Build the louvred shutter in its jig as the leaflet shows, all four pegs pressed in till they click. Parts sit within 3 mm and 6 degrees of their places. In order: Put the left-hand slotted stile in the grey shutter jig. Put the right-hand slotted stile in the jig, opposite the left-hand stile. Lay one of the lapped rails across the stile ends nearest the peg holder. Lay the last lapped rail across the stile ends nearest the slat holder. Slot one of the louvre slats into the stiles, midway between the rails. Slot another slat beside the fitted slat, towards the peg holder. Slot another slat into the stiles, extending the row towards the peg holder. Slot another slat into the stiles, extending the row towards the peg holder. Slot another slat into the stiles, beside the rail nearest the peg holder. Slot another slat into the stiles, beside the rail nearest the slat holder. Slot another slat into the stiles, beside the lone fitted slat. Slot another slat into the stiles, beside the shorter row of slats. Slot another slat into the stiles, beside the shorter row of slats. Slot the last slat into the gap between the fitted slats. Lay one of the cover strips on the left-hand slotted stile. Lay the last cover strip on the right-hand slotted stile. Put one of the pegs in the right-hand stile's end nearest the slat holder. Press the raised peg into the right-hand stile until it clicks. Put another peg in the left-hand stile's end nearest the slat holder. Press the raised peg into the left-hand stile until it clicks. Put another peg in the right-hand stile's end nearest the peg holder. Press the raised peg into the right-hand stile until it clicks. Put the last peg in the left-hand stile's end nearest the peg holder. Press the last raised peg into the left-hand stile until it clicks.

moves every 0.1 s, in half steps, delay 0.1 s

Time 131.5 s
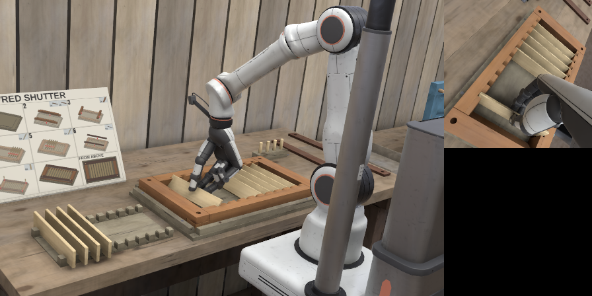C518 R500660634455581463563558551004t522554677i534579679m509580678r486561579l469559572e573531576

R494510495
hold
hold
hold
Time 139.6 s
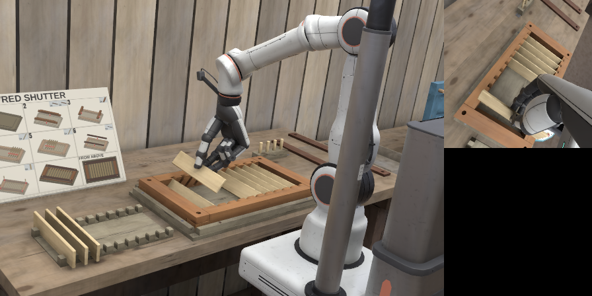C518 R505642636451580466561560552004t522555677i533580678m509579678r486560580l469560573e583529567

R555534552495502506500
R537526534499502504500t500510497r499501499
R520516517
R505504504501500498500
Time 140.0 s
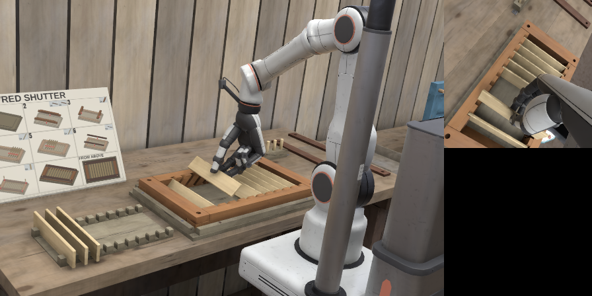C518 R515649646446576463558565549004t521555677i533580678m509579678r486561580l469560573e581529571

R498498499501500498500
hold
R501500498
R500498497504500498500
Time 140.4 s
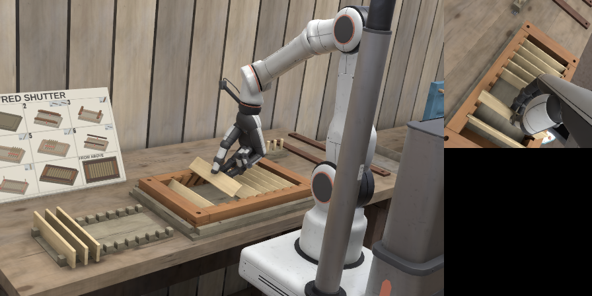C518 R515649646446576463558565549004t521555677i533580678m509579678r485561579l469560573e581529572

R498498496508500496500
R497496495510498495500
R497498495510498495500
R497504495
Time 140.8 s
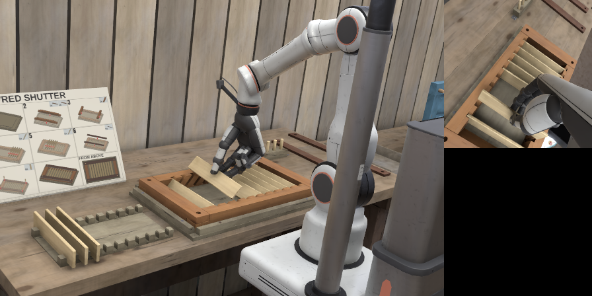C518 R515649645449580467559560554004t521555677i533580678m509579678r485561579l469560573e582529570

R495510493
R492512494
R494512492
R498510490
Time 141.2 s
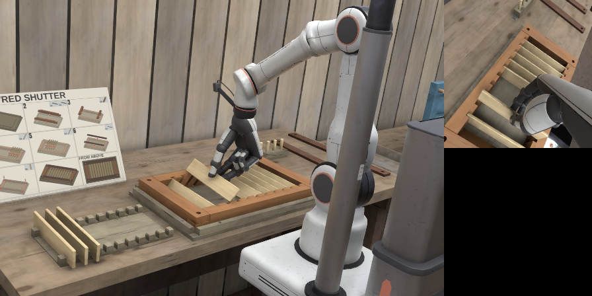C518 R513651644450580468560559554004t521555677i533580678m509579678r485561579l469560573e582529570

R501506490
R499506492
R498508493
R496510492
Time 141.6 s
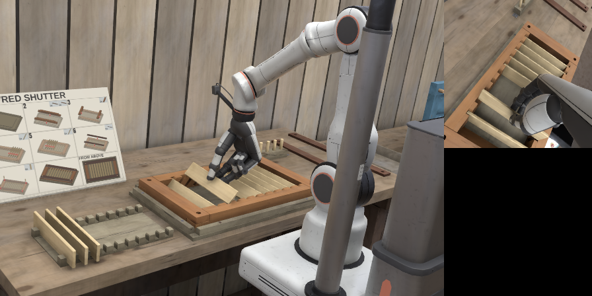C518 R513653643449580469560559554004t522555677i533580678m509579678r485561579l469560573e582529570

R494512492498498499500
R492512494497496497500
R491512495495496496500
R488514492495496496500
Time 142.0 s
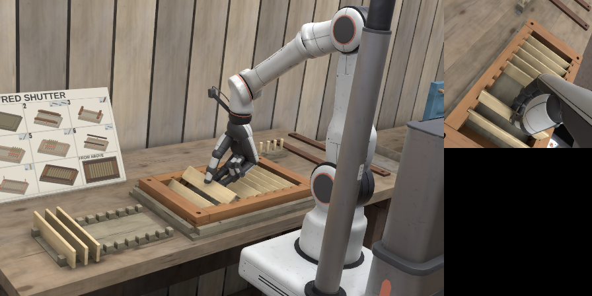C518 R511655642451581467560559555004t522555677i533580678m509579678r485561579l469560573e580529571

R485518490497496497500
R486520491498498499500
R488518490
R489514491
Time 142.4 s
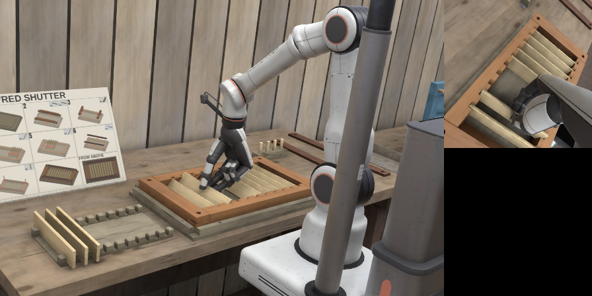C518 R507660640453581464560559555004t522555677i533580678m509579678r485561579l469560573e577530575

R492512494
R497506497
hold
hold
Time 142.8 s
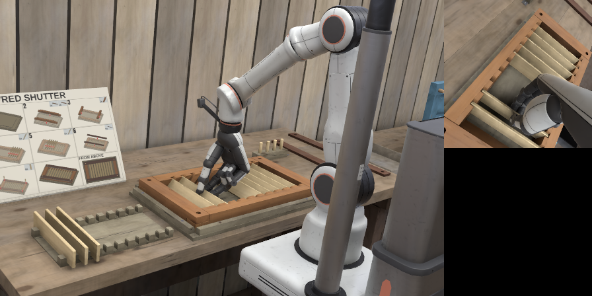C518 R506662638453581464560559555004t522555677i533580678m509579678r485561579l469560573e575530576

Rt499507498m500497499
Rt500502500i500499500m500499500
Rt500499500i500501500m500501500
Rt500499500i500501500m500501500
Rt500498500i500502500m500502500
Rt500498500i500503500m500502500
Rt500495500i500505500m500504500r500499502l500499502
Ri500503500r501496505l500500504
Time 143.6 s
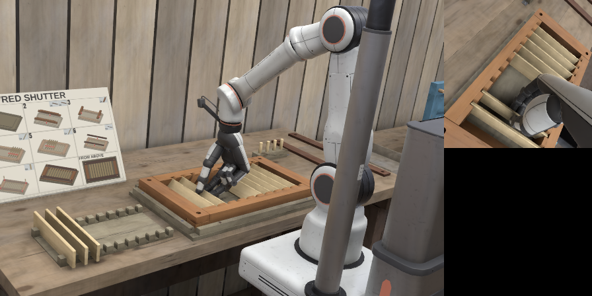C518 R506662638453581464560559555010t522551677i534583678m509582678r485561579l469560573e575530576

Ri500501500r500498508l501498505
Rr500499505l502497508
R503496500t500501499i500498500m500499499r500500503l501497506
R512476508r500500503l501498504
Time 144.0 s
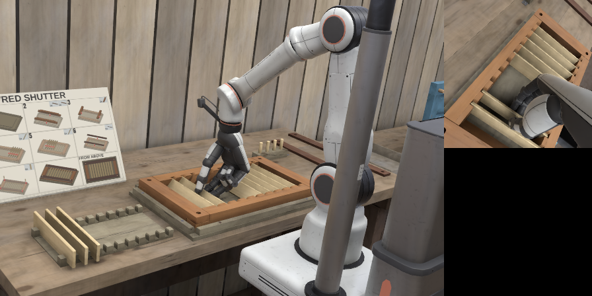C518 R506662638453581464560559555016t521548677i533585678m509585678r486558587l470557580e575530576

R515454510t500501500m500499500l500500503
R492436488503500497500r500500503l501500502
R461428459504500493500r500500503
R440434441506500490500r500500503l501500501
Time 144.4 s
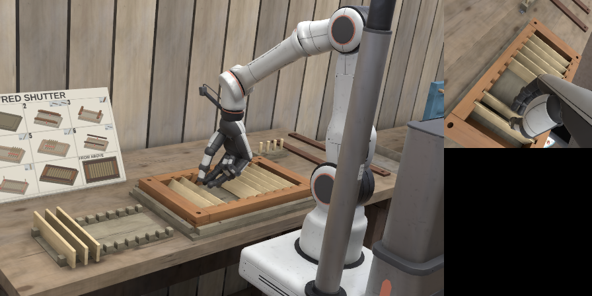C518 R505651637454582465561557555014t522549677i534584678m509584678r486558591l470556584e579530572

R431446433506500490500r500500503
R426458430505500491500
R421468426505500491500
R420482422506500490500
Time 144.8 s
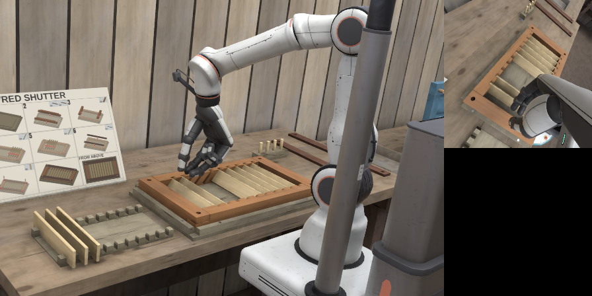C518 R490640623461587471566549558014t522549677i534584678m509584678r486557594l470556585e580529568

R420494422505498491500
R417500422505498491500
R418502420505500491500
R421508423505500491500
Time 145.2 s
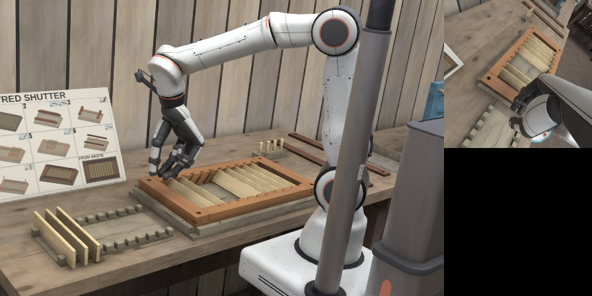C518 R473639606469592476569539560014t522549677i534584678m509584678r486557594l470556585e568531570

R421512423505500491500
R420518422505500491500
R421524423505500491500
R421530426506500492500
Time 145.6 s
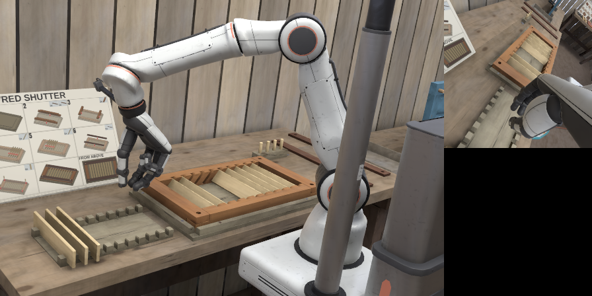C518 R455642589477596482573530562014t522549677i534584678m509584678r486557594l470556585e550537569

R424532428506500492500
R427536428506500492500
R432538432505500494500
R444532445504500495500
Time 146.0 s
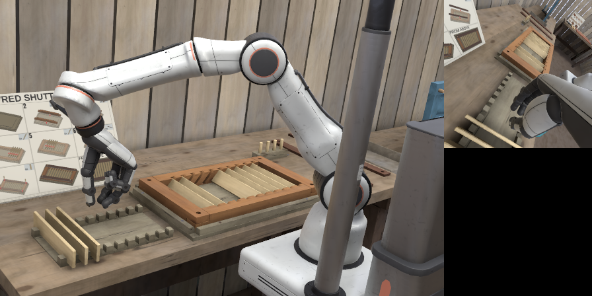C518 R439650574485598488575520563014t522549677i534584678m509584678r486557594l470556585e529549563

R461520462501500498500
R480510480500500500500
hold
hold
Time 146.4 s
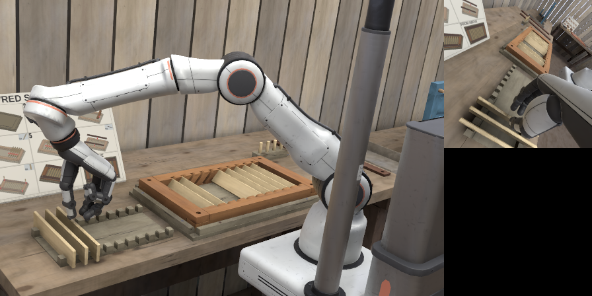C518 R432654567488599490576516563013t522549677i534584678m509584678r486557594l470556585e518560558

hold
hold
R500512497499498502500
R498524499
